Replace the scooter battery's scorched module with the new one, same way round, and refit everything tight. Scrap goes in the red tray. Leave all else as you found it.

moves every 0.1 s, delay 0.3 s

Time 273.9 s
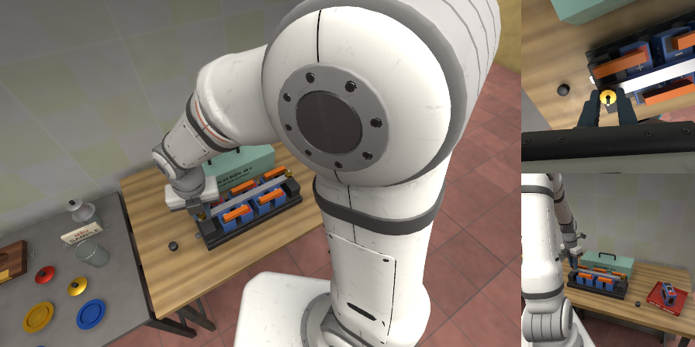C552 R457642321500600500599500515021e509519280 E508553

R500500500500552501500
R500500500500553501500
R500500500500551500500
R500500500500480500500
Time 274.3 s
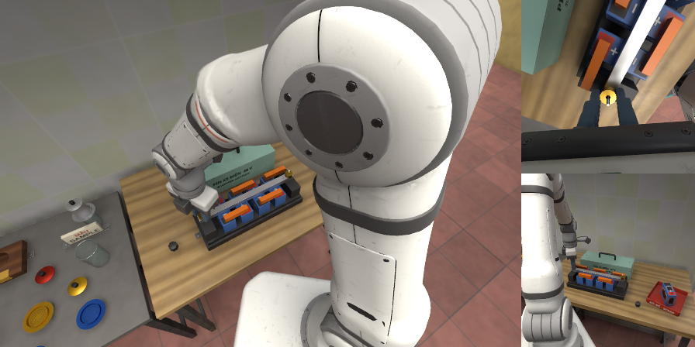C552 R457642321500600500575500434021e510519280 E508553

hold
hold
hold
hold
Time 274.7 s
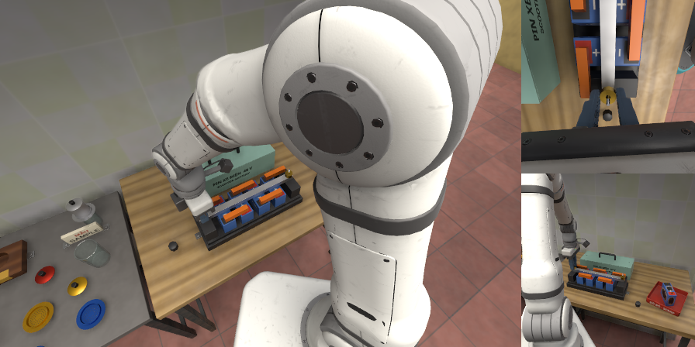C552 R457642321500600500566500425022e510519280 E508553

R500500500500504499490
R500500500500509499500
R500500500500513500500
R500500500500514500500
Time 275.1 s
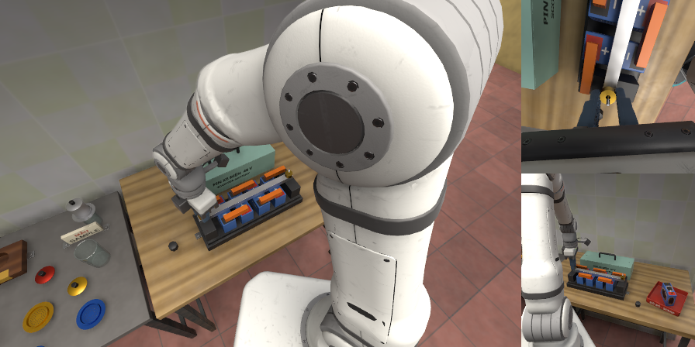C552 R457642321500600500572500431021e509519280 E508553

R500500500500512500500
R500500500500509500500
R500500500500507500500
R500500500500506500500
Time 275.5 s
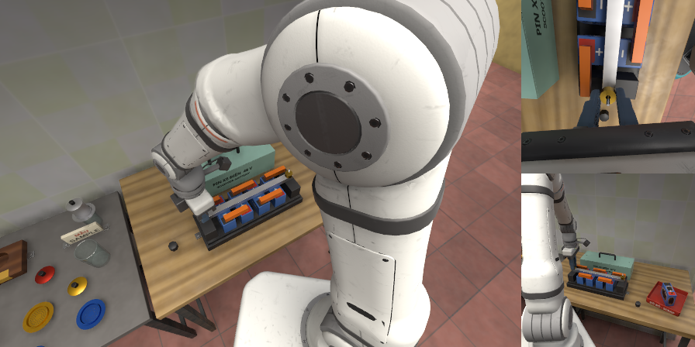C552 R457642321500600500560500420021e509519280 E508553

R500500500500506500500
R500500500500506500500
R500500500500506500500
R500500500500506500500
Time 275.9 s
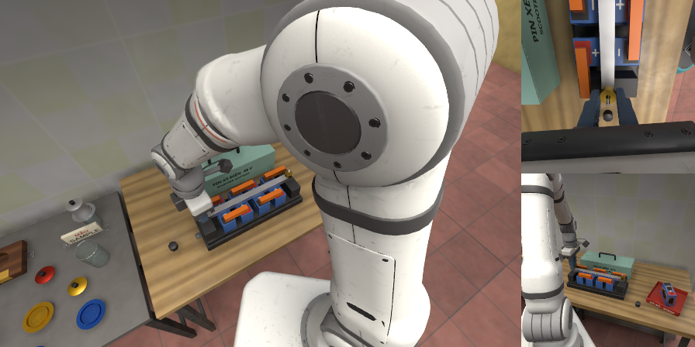C552 R457642321500600500555500416021e509519280 E508553

R500500500500505500500
R501500500500505500500
R501500500500505500500
R501500500500505500500
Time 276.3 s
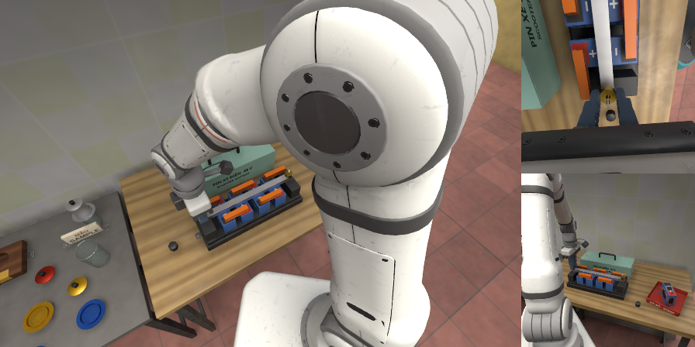C552 R457642321501600500549499413021e509519280 E508553

R500500500500504500500
hold
hold
R500500500500501500515
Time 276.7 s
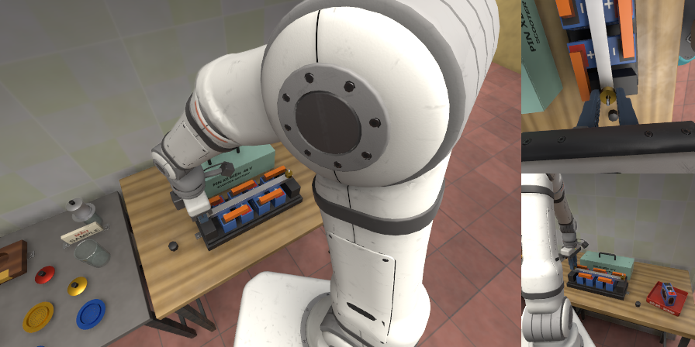C552 R457642321500600500545500410021e509519280 E508553

hold
hold
hold
R500498500
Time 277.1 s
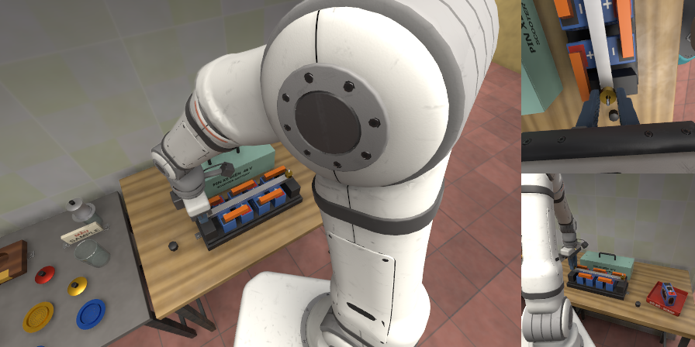C552 R457642321500600500544500410027e509519280 E508553

R500493500
R500487500
R500478500
R500472500
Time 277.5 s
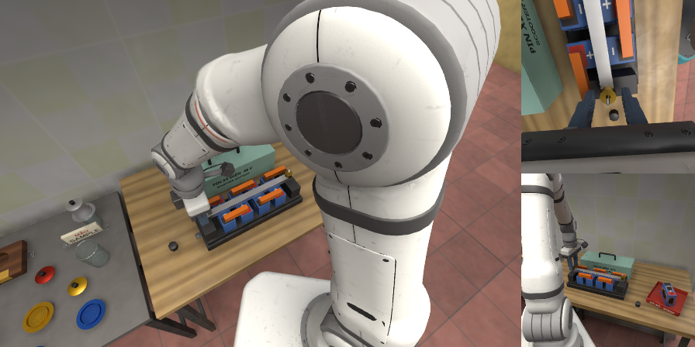C552 R457641321500600500543499410036e510519280 E508553

R501470502500499500500
R502474505500496500500
R502480513500489500500
R503486519500480500500
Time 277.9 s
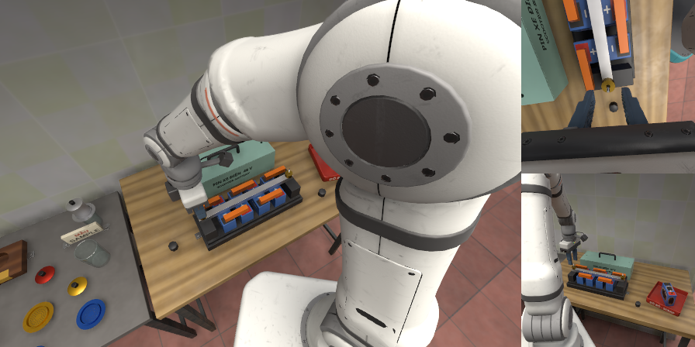C552 R457631321500600500543500410036e514517276 E508553

R504492524500468500500
R505495525500458499500
R505497526501452499500
R504497526501449500500
